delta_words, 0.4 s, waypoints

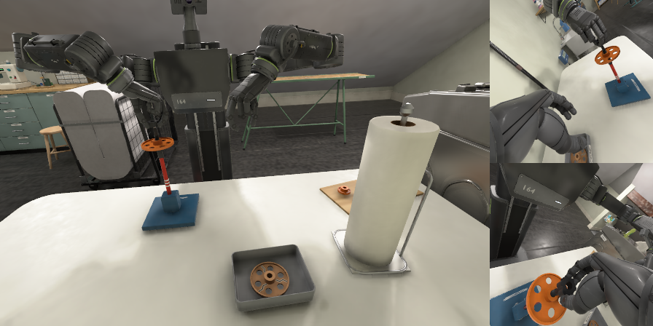R -260 172 603, 0 100 0, 84 0 55, 19, tips 11 23 104, 21 56 105, 5 53 105, -9 36 47, -18 35 43. L -9 164 541, 0 100 0, 84 0 55, 38, tips 13 -14 105, 20 -64 106, 5 -64 105, -9 -34 56, -18 -32 50. Base. Camera 487, -2 45 89, 100 4 0

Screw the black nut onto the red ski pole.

R down 32 cw 2 close 15t503509498i498491497m500500500r500499500l500500500 L right 0 tipaway 0 open 1t500500500m500500500r500500500l500500499 B500500500
